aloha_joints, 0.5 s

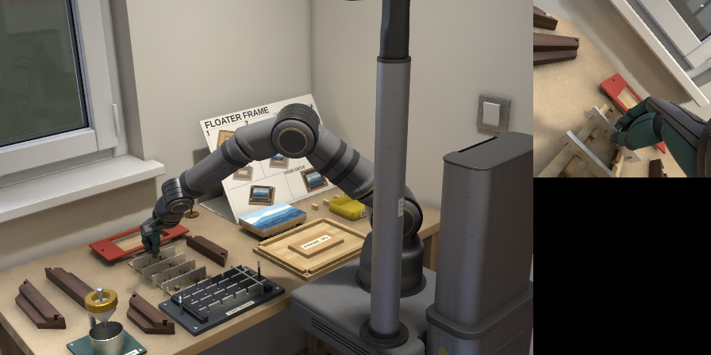R joints -51 40 -15 88 -37 25 72, 528 310 38, 5 1 -100, 100 2 5, 0, tips 13 34 104, 17 46 105, 4 46 106. Torso joints 523. Base. Camera -700 928 749, 73 -58 -36, -63 -77 -4
[-0.892, 0.705, -0.266, 1.543, -0.653, 0.441, 1.250, 0.00, 0.013, 0.034, 0.104, 0.017, 0.046, 0.105, 0.004, 0.046, 0.106, 0.523, 0.000, 0.000, 0.000]

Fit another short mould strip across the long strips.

[-1.059, 0.574, -0.350, 1.613, -0.648, 0.713, 1.498, 0.00, 0.014, 0.046, 0.100, 0.017, 0.040, 0.103, 0.004, 0.043, 0.104, 0.523, 0.000, 0.000, 0.000]
